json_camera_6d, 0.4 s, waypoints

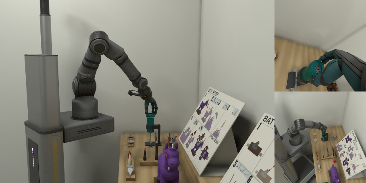R 74 126 1587, 1 99 15, 65 -12 75, 44, tips 13 11 105, 20 67 105, 5 67 105. Base. Camera 540, 0 -99 -15
{"arm": {"position": [0.074, 0.126, 1.587], "rotation": [-0.761, -0.095, 0.642, 0.648, -0.120, 0.752], "gripper": 0.044, "thumb": [0.013, 0.011, 0.105], "index": [0.020, 0.067, 0.105], "middle": [0.005, 0.067, 0.105]}, "base": [0.000, 0.000, 0.000]}

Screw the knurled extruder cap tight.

{"arm": {"position": [0.074, 0.126, 1.587], "rotation": [-0.806, -0.086, 0.585, 0.592, -0.127, 0.796], "gripper": 0.046, "thumb": [0.012, 0.010, 0.105], "index": [0.021, 0.068, 0.105], "middle": [0.005, 0.068, 0.105]}, "base": [0.000, 0.000, 0.000]}
